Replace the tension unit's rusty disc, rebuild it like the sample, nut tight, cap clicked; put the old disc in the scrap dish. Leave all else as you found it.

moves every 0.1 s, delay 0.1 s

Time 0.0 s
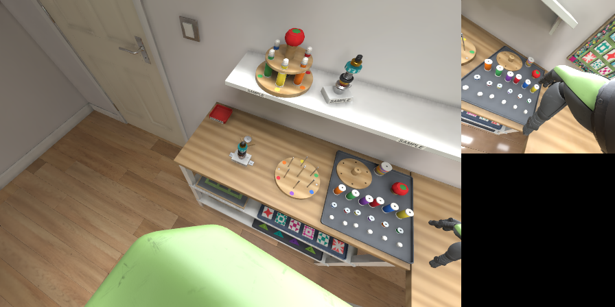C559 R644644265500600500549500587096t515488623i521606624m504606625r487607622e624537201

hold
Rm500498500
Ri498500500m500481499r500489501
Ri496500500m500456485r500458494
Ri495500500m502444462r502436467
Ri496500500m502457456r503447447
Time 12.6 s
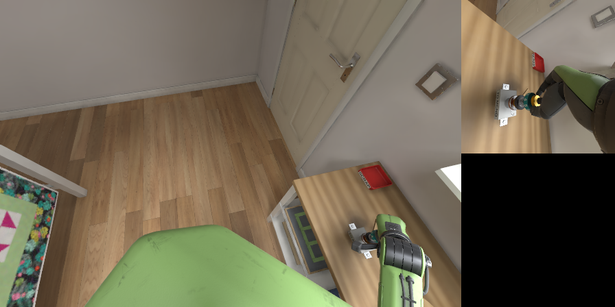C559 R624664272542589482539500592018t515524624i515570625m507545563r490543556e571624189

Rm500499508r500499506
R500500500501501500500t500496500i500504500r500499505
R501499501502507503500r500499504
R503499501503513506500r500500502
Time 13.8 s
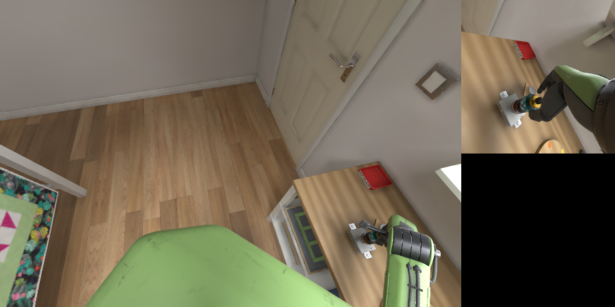C559 R626664272514598484576500565028t514517624i515576625m507544574r490540566e574624195

R502499499508516504500
R502499499508516504500
R502499498508515504500
R503499499507514503500
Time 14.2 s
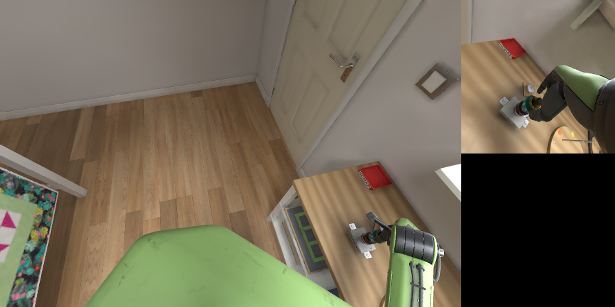C559 R626664272504600493590500544028t514517624i515576625m507544574r490540566e575624196

R506500500505510502500
R508500500502506501500
R509500496500505500500
R511500492500506500500
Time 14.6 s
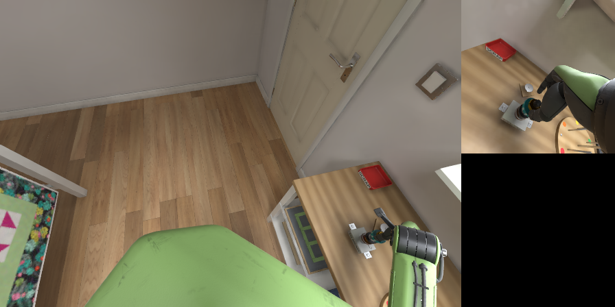C559 R628664272500600500596500529030t515515624i515576625m507544574r490540566e577623196

R513500492500507500500t499505500
R516500497500506500500t499508500
R519500504500504500500t500510500
R519500511500502500500t503512500
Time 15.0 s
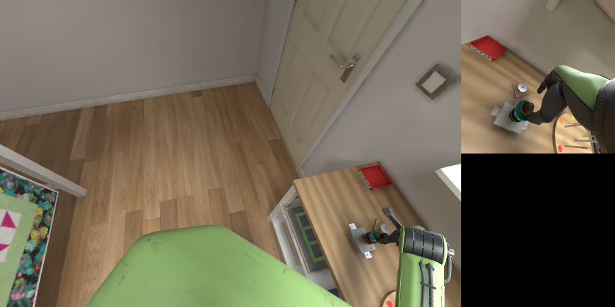C559 R633664270500600500598500519035t512510624i515576625m507544574r490540566e580622197

R510499519500496500500t507511500
R497499523500491500500t507507500
R486499515500490500500t503500500
R480499503500492500500t500496500
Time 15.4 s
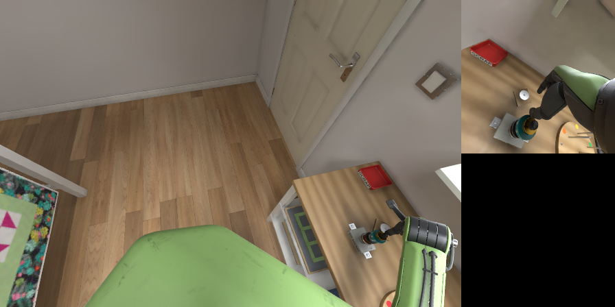C559 R636664277500600500597500524023t516522624i515576625m507544574r490540566e580623203

R482499495500494500500t499495500
R486501492t497494500
R491502488500501500500t495492501
R496501484500504500500t493490501
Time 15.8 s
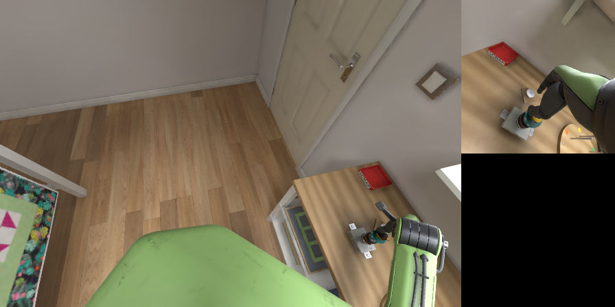C559 R630663277500600500595500532021t520524624i515576625m507544574r490540566e577624200

R502501482499506500500t491491501
R509502484499507500500t489496500
R513502491500507500500t491502499
R515501499500506500500t497504499
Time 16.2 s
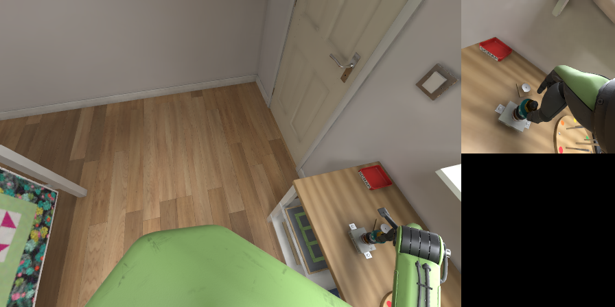C559 R631663271500600500597500525034t514511625i515576625m507544574r490540566e579622196

R517499505500505500500t502505500
R516499510t504505500
R508499518500496500500t507506500
R497499523500491500500t508505500
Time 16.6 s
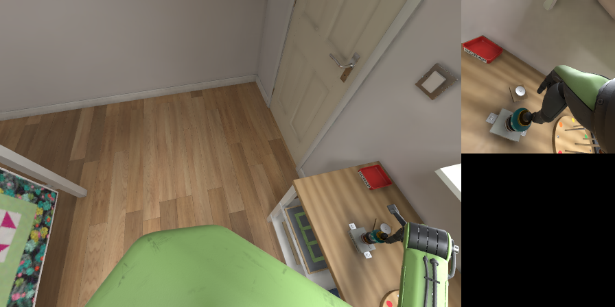C559 R637664272500600500598500518030t508515624i515576625m507544574r490540566e581622200

R486499516500490500500t509501501
R480500504500492500500t506499501
R482499496500495499500t501498500
R486500491500498500500t498495500
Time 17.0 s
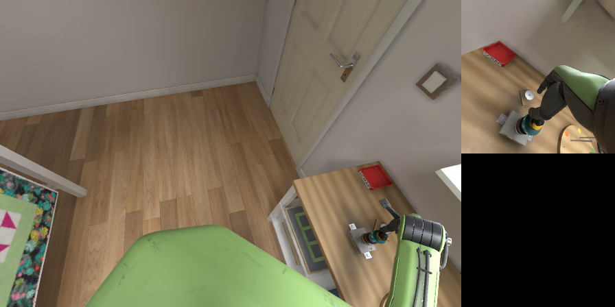C559 R632664278500600500595500531023t518522624i515576625m507544574r490540566e578624202

R492501488500501500500t496495500
R496501487500503500500t494494500
R498501489t491496500
Rt491499500
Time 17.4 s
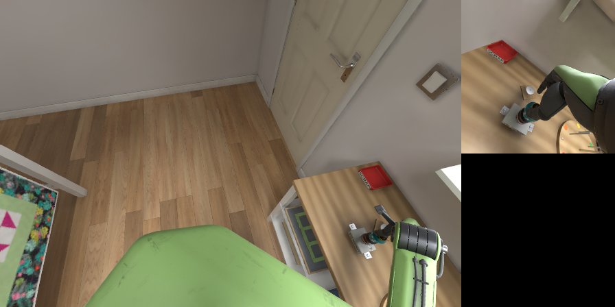C559 R629663274500600500595500530029t521516624i515576625m507544574r490540566e577623197

Rt492502500
hold
Rt498504500
Rt500504500
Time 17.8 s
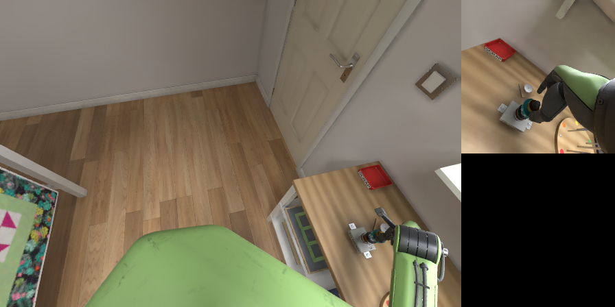C559 R628664273500600500595500530031t511514624i515576625m507544574r490540566e577623196

Rt501505500
R501501500t502505500
Rt503505500
R501500501t503505500
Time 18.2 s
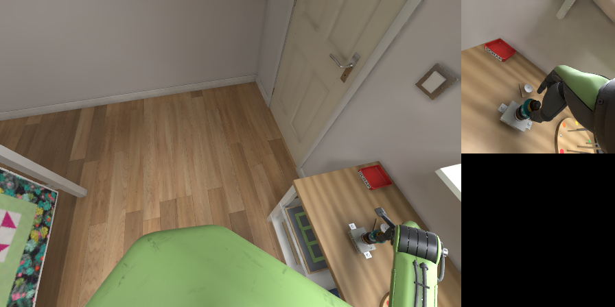C559 R629664273500600500595500530030t511515625i515576625m507544574r490540566e577623196

Rt504506499
Rt504506499
R504500498500503500500t505507499
R508500493500506500500
R512500492500508500500t504508500
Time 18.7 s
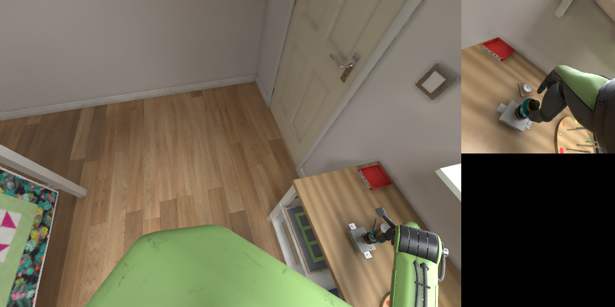C559 R629664272500600500596500527031t515514624i515576625m507544574r490540566e577623196

R515500495500507500500t502510499
R519500502500506500500t501512499
R521500508500504500500t503514499
R516499516501500500500t506513499
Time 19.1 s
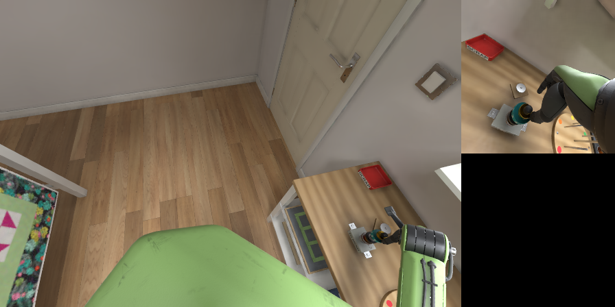C559 R635664271500600499598501518029t511516624i515576625m507544574r490540566e580622198

R504498523501494500500t507507500
R491498519500490499500t500496501
R482499507500491499500t498493501
R481500498500494500500t497492501
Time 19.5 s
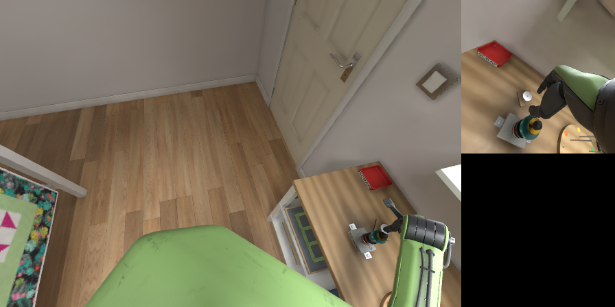C559 R635664278500600500596500528021t517524624i515576625m507544574r490540566e580623203

R484500494500496500500
R488501490500499500500t496492501
R493502485500502500500t494490501
R499502483499505500500t492490500
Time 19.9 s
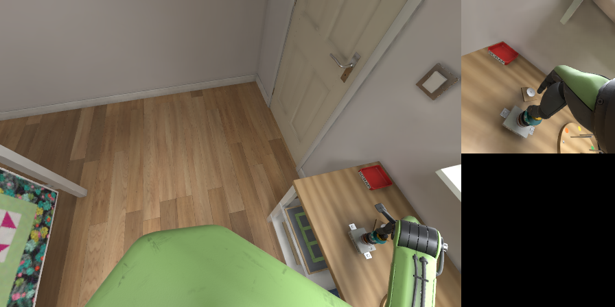C559 R629663275500600501595499531023t521522624i515576625m507544574r490540566e577624199

R506502483499507501500t489493499
R511501487500508500500t489499499
R515501494500507500500t493504499
R516501501499506500500t497504500
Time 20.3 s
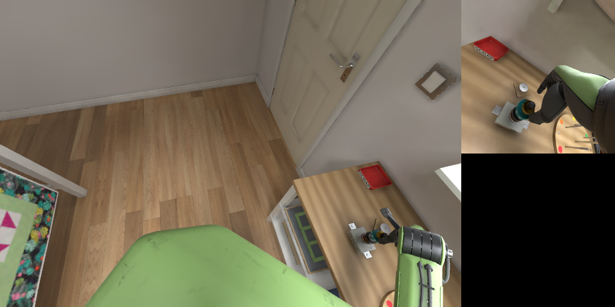C559 R632664270500600500598500521034t511511624i515576625m507544574r490540566e579622196

R517499507500504500500t501505500
R512498514500499500500t503505500
R502499521500493500500t506505500
R491500519500490500500t507503501
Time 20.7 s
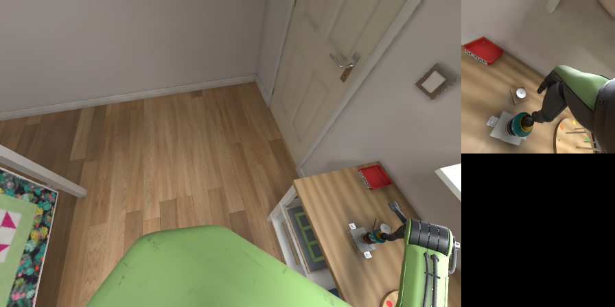C559 R637664274500600500598500520027t507517623i515576625m507544574r490540566e581622201

R482500510500491500500t508500501
R480500499500494500500t506498501
R483500493500496500500t504494501
R488501488500499500500t500491501
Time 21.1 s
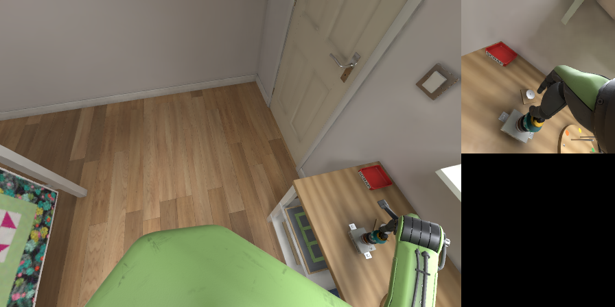C559 R631663277500600500595500531020t519524624i515576625m507544574r490540566e578624202

R493501485500502500500t497491501
R499501484500505500500t495491501
R505501484499507500500t492494500
R511501487499507500500t491499499
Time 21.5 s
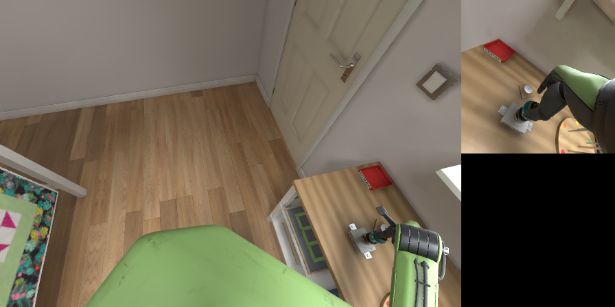C559 R630663272500600500596500527033t522512625i515576625m507544574r490540566e578623196

R514501493500507500500t491504499
R517501500500506500500t493508499
R520500506500504500500t497511500
R515499514500499500500t502512500
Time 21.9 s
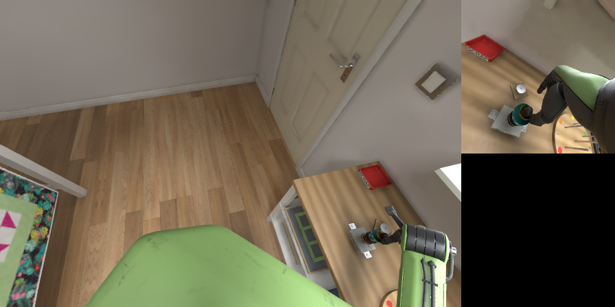C559 R635664271500600500598500517036t508509624i515576625m507544574r490540566e580622198

R503499522500493500500t506511500
R491499519500490500500t506506500
R482499509500491499500t505501500
R481499499500494500500t503497501
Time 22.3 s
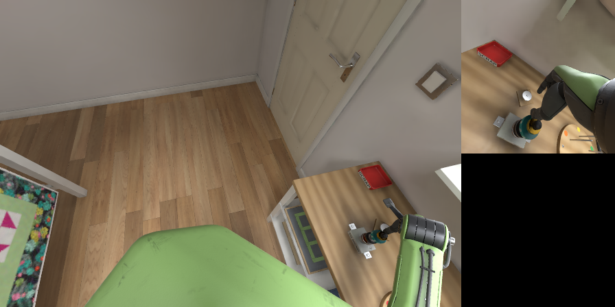C559 R635664278500600500596500527023t513522624i515576625m507544574r490540566e580623203

R484500493500496500500
R488501489500499500500t499490501
R493501485500503500500t495488501
R496501486t493488501
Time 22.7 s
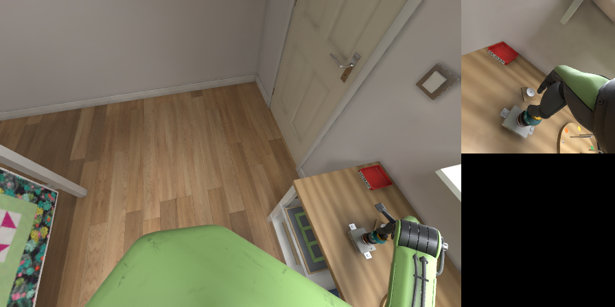C559 R629663275500600501595500531022t522523624i515576625m507544574r490540566e577624199

R499502491499502500500t489491500
Rt490497500
R501501500500500500500t494500499
Rt498502500
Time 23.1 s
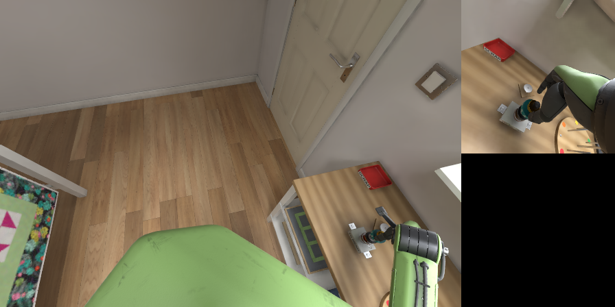C559 R629664273500600500596500529034t512511625i515576625m507544574r490540566e577623197

R501500498500502500500t501505500
R506499493500505500500t502506500
R511500492500506500500t503506500
R514500494500506500500t502508500
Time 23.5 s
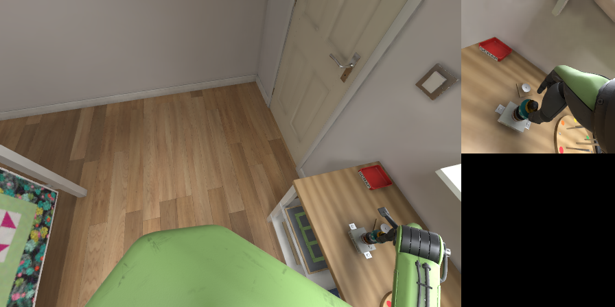C559 R631664271500600500597500524034t513511625i515576625m507544574r490540566e578623196

R517500500500506500500t502509499
R520499507500505500500t503511499
R516498516500500500500t506512499
R504499523500493500500t506507500
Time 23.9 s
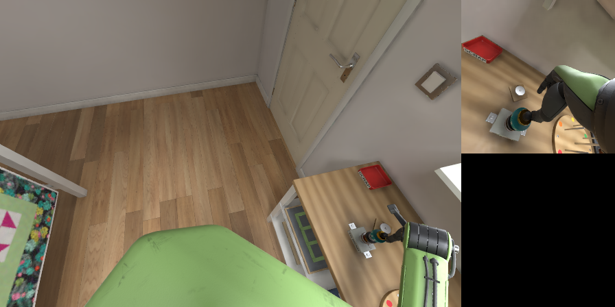C559 R637664272500600500598500517027t512518624i515576625m507544574r490540566e581622199

R491499520500490500500t503501500
R482499508500491499500t500497501
R481499498501493499500t499495501
R485500493
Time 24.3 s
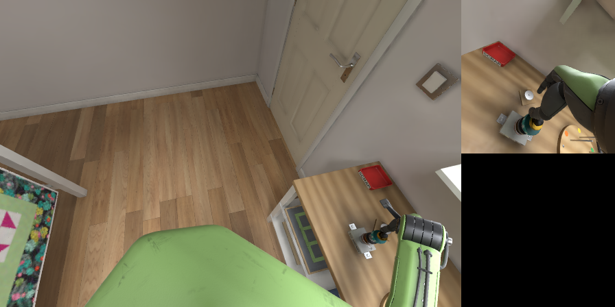C559 R633663278500600500595500530022t517523624i515576625m507544574r490540566e579624203

R489501489500500501500t496492501
R494502486499503501500t493491501
R500502485499505500500t491490500
R505501484499506500500t488493499
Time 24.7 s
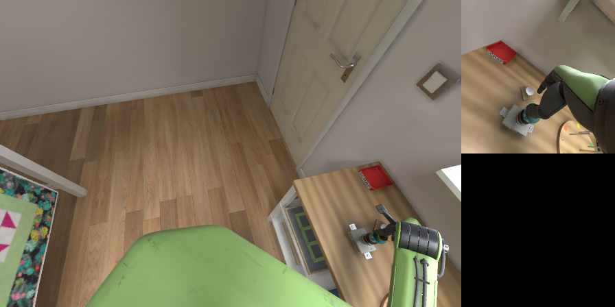C559 R629663274500600501596500529028t523517625i515576625m507544574r490540566e577623197

R510501487500507500500t488499499
R514501493500507500500t491505499
R517501500499505500500t496507500
R518500507500504500500t500507500
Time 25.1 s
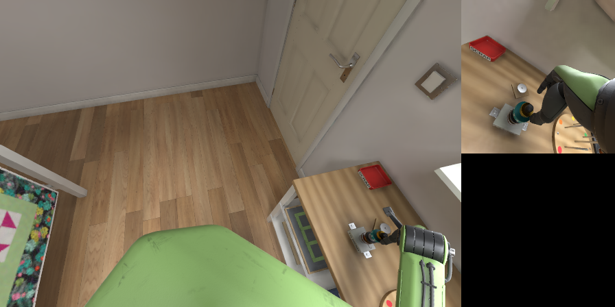C559 R633664270500600500598500519034t508511624i515576625m507544574r490540566e579622197

R512499514500500500500t503506500
R501499521500493500500t506505500
R491499518500490500500t506502500
R483499508500491499500t506500500
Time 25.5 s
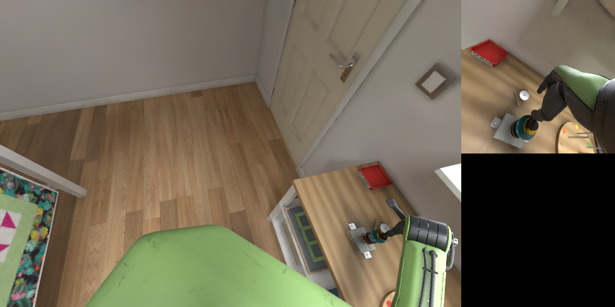C559 R636664277500600500597500524025t510520624i515576625m507544574r490540566e581623203

R481500499500494500500t505498501
R484501492500497500500t503496501
R488501489500500500500t500491502
R493501486500502500500t497486502
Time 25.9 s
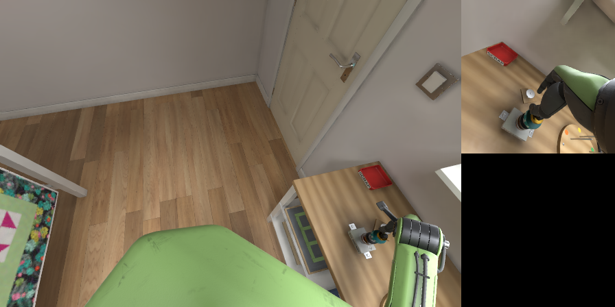C559 R630663277500600501595499532015t520530623i515576625m507544574r490540566e577624201

R496502486499503500500t494482502
Rt489479502
Rt486481501
Rt485490499
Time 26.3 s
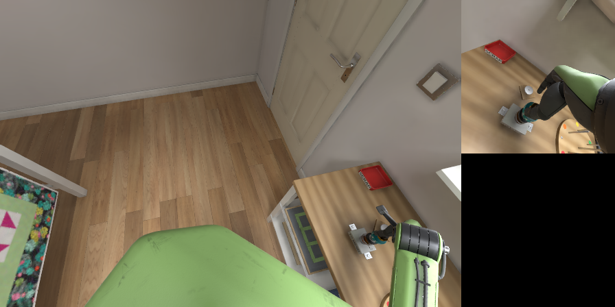C559 R629663273500600500596500529032t521513625i515576625m507544574r490540566e578623197

R501501498500500500500t491498499
Rt501507500
Rt504509500
Rt505508500
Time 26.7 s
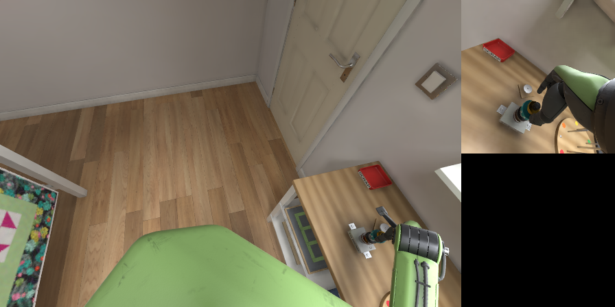C559 R629663273500600500596500529035t511510624i515576625m507544574r490540566e577623196

R500500500t504508500
R501501500t504508500
R500502499t504509500
R498501498
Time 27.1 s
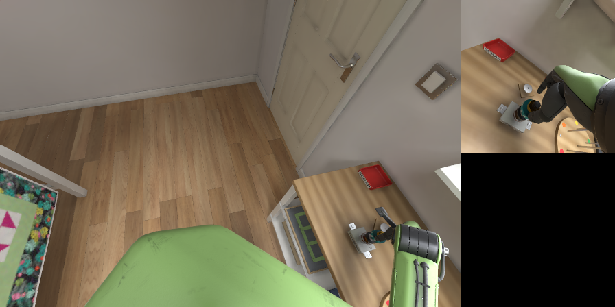C559 R629664273500600500596500529032t514513624i515576625m507544574r490540566e577623197

R496500497t503509500
R494498496500499500500t502508499
R495494496500500500500
R498489497500503500500
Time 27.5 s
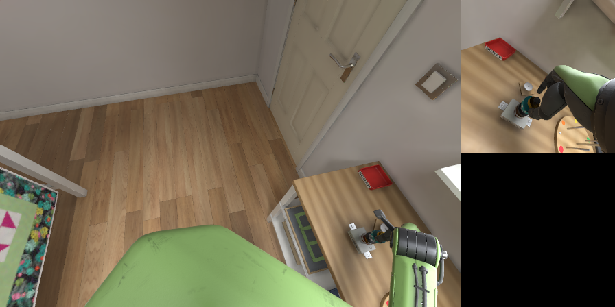C559 R627663271500600500596500530024t517521624i515576625m507544574r490540566e576623194

R499485499500504500500t499497500
R500485499500504500500t498495501
R500490499500503500500
hold
